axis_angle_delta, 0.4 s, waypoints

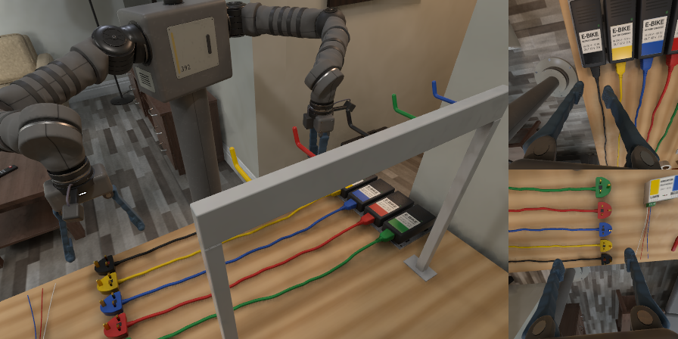R 465 -530 179, 0 0 -100, -21 -98 0, 124. L 566 67 111, -1 0 -100, 82 -57 -1, 40. Camera 995 -589 659, -59 54 -60, 70 71 -5

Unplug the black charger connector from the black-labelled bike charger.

right position: 0.0 0.0 0.0
left position: 1.2 1.0 -5.6; rotation: 0.00 -0.04 1.00 18.9
